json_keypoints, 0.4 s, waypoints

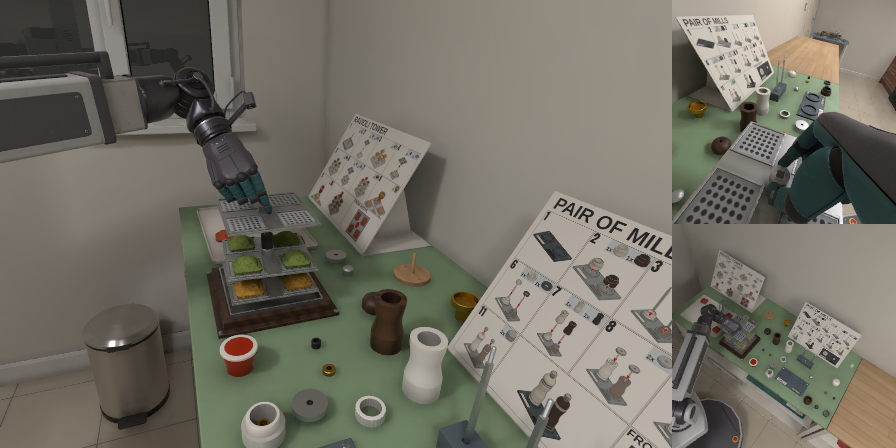R 547 290 191, 42 16 -89, 31 -95 -2, 2, tips 15 32 122, 15 65 123, 7 33 70, -8 29 65, -16 31 56. Base. Camera 633 -399 452, 6 92 -40, 100 -4 4
{"arm": {"points": [496.5, 271.1, 298.4, 543.4, 300.9, 191.5, 550.4, 279.7, 191.0], "thumb": [15.2, 31.7, 121.6], "index": [15.4, 65.2, 122.5], "middle": [6.9, 32.8, 70.1], "ring": [-7.9, 28.6, 64.8], "little": [-16.5, 30.9, 56.5]}, "base": [0.0, 0.0, 0.000]}

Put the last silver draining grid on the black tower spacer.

{"arm": {"points": [498.1, 274.0, 291.8, 545.3, 300.1, 184.2, 551.4, 281.1, 184.1], "thumb": [17.0, 45.1, 116.9], "index": [16.8, 52.5, 119.6], "middle": [6.9, 32.8, 69.7], "ring": [-8.2, 28.7, 62.6], "little": [-15.8, 31.0, 57.6]}, "base": [0.1, 0.0, 0.000]}
